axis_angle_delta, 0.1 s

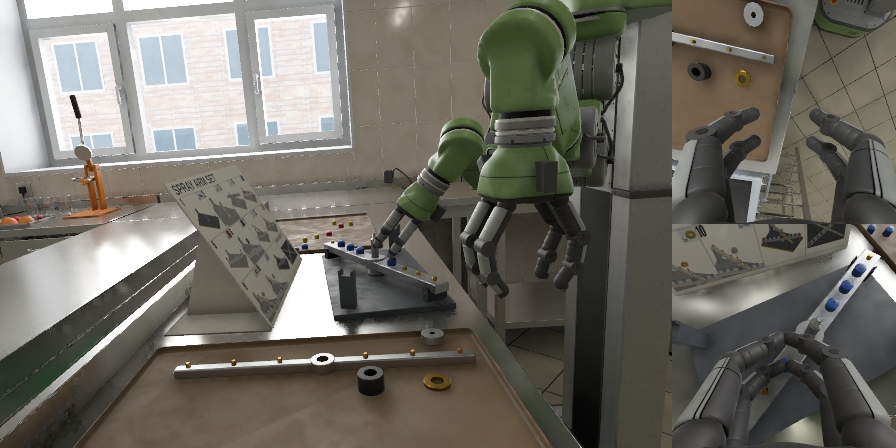R 470 212 89, 58 -19 -79, -32 -95 -1, 0, tips 18 -6 147, 18 6 147, -18 8 146, -18 -6 145. L 344 610 149, 0 0 -100, -98 -18 0, 55, tips 19 36 146, 18 -35 146, -18 -36 146, -18 35 146. Base. Camera 532 1102 327, 4 -98 -20, -100 -3 -7

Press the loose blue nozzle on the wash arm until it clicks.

right position: -0.1 0.0 -1.4; rotation: -0.54 0.84 -0.02 0.5; thumb: 0.0 0.5 -0.2; index: 0.0 -0.7 -0.4; middle: 0.0 -0.7 -0.1; ring: 0.0 0.2 -0.1
left position: 0.1 0.1 0.0; gripper: 5.5; thumb: 0.0 -0.1 0.0; index: 0.0 0.0 0.0; middle: 0.0 0.0 0.0; ring: 0.0 0.0 0.0
base: 0.0 0.0 0.0
